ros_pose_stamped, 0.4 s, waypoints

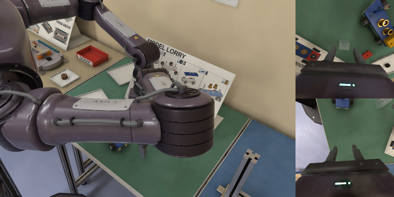R 399 -166 112, 0 0 -100, 92 40 0, 48. L 472 14 73, 0 0 -100, -82 58 0, 55. Base. Camera 125 -615 807, 37 65 -67, 88 -47 4
right_pose: {position: {x: 0.3988, y: -0.1656, z: 0.1123}, orientation: {x: -0.547, y: -0.837, z: 0.002, w: 0.000}}
right_gripper: {position: 0.0484}
left_pose: {position: {x: 0.4722, y: 0.0143, z: 0.0726}, orientation: {x: -0.460, y: 0.888, z: -0.001, w: 0.000}}
left_gripper: {position: 0.0551}
base: {forward: 0.0000, left: 0.0000, turn_left: 0.000}

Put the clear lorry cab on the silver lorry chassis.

right_pose: {position: {x: 0.3991, y: -0.1661, z: 0.1120}, orientation: {x: -0.547, y: -0.837, z: 0.001, w: 0.001}}
left_pose: {position: {x: 0.4726, y: 0.0119, z: 0.0344}, orientation: {x: -0.455, y: 0.890, z: 0.000, w: 0.000}}
base: {forward: -0.0001, left: -0.0003, turn_left: 0.000}
